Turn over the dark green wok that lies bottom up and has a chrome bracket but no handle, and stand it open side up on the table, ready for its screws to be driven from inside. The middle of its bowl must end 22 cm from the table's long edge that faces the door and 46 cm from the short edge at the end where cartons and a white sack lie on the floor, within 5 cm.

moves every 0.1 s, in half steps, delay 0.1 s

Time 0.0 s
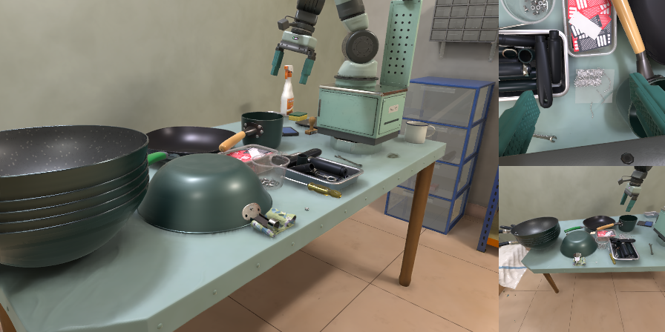C520 R527537541475597495421483559094e563428603

hold
R500504491
R502508479
R501516456
R504524433500502500500
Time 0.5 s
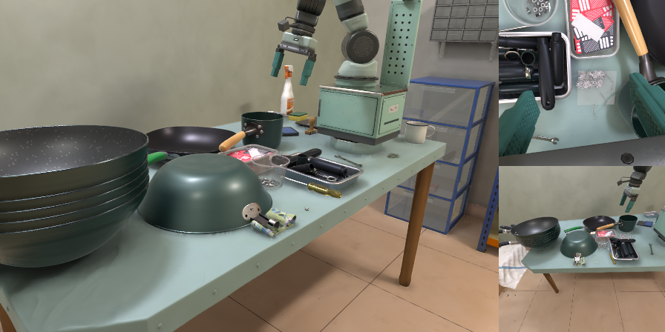C520 R527538538475597495421483559094e562429602

R504534409
R503540393
R502546385498502499500
R501548383497502501460
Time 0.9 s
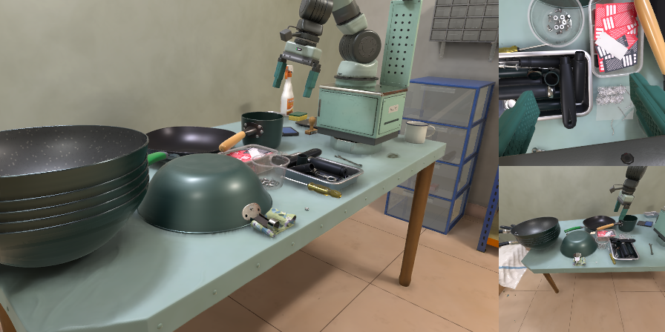C520 R528545519476597496422483560094e550437589

R501548385499502502460
R501548383499502502460
R500550382497504501460
R497552383495502502461
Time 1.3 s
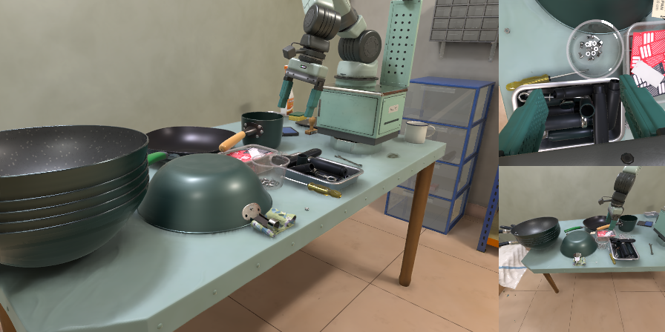C520 R528555495475597496423483561067e543451569

R494552384492502503500
R493556383488500507500
R488556383483500512500
R485558384480498515500
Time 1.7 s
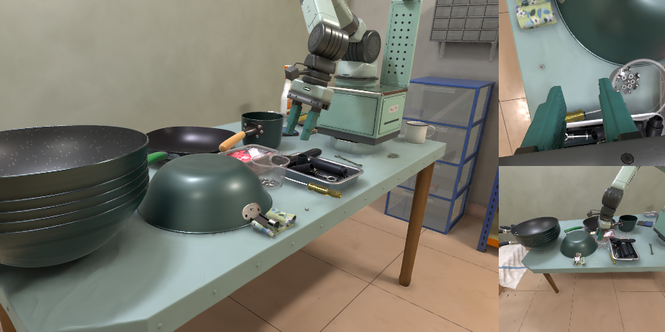C520 R527566472472596491424484563036e543468550

R481560384476498517500e523584435
R477564387471498519500
R474564394469498518500
R470560407471498519500
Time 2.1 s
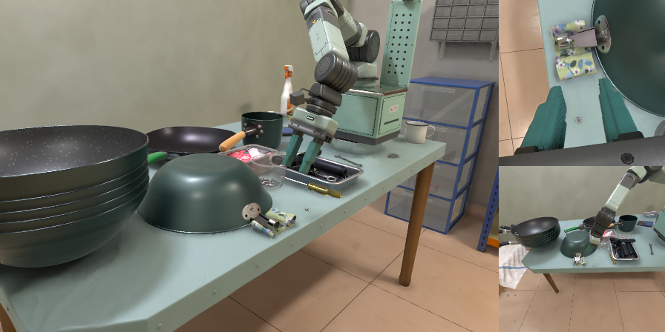C520 R524579449462589475425486565036e548486536

R467560422474498516500
R471552441481498511500
R475540461488498505500
R480526477494498504500
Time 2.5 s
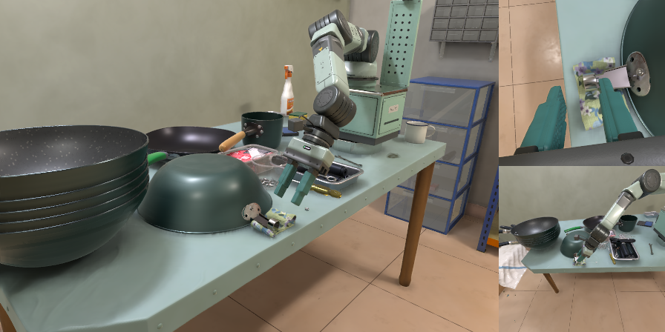C520 R518591434454580462426489566036e554503528

R486514489
hold
hold
hold
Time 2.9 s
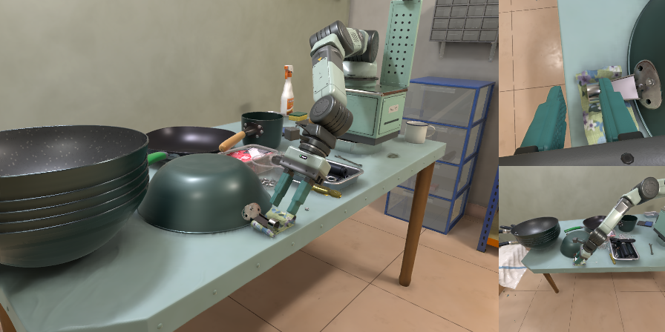C520 R516594432454579461425489566036e555510527

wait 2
R495500502
R488502501
R482506500
R479512498499500502500
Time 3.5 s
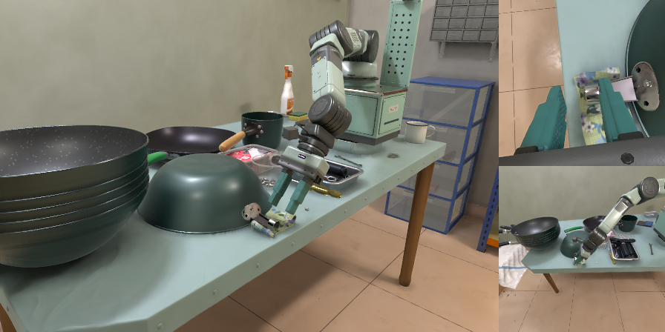C520 R515594432454579460425489566036e555510527

R478520500
R482526500497502501500
R488528501497502501500
R494528499
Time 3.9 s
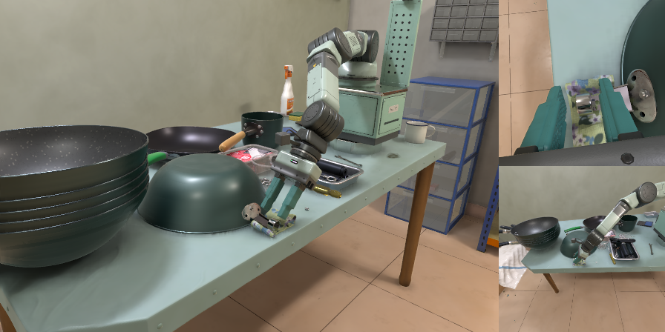C520 R511597432453579460426489566036e554516527

R496524498
R500520500
R500514500
R500508500
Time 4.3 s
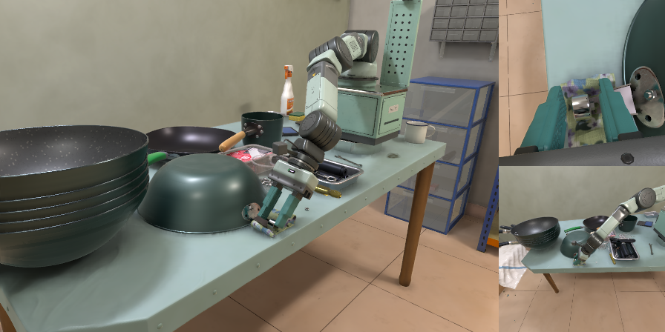C520 R510603432452578460426489567036e556521527

hold
hold
hold
R500500500500500500464
hold
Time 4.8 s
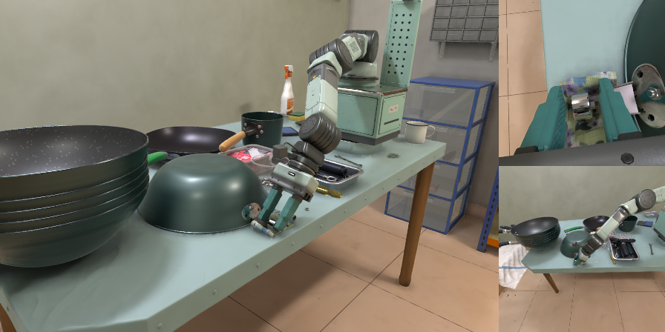C520 R510604432452578460426489567036e556522527

hold
hold
hold
hold
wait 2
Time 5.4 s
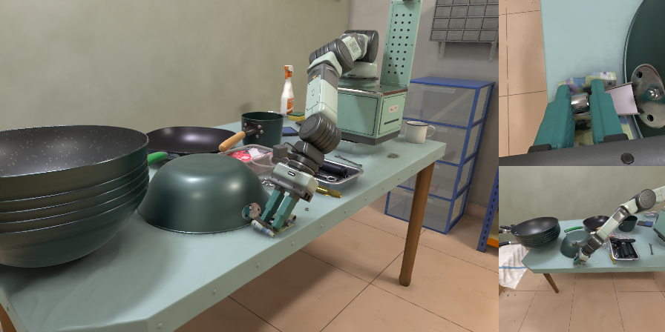C520 R510604432452578460426489566021e556522527

R504498493
R507496486498500499500
R515488478497498496500
R524480474495494496500
R537482469495490496500
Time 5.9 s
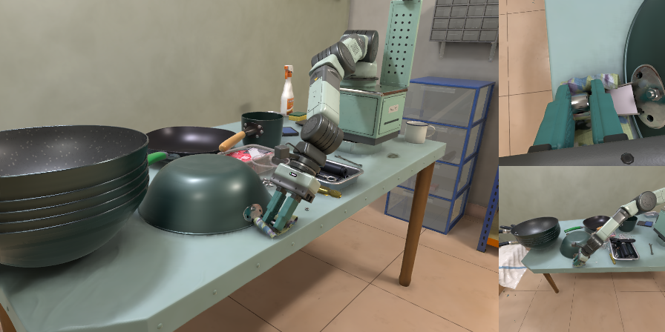C520 R511603430453578460426489566021e558524526

R548488470496486498500
R554494471498482499500
R554496471496480498500
R553498474498478499500
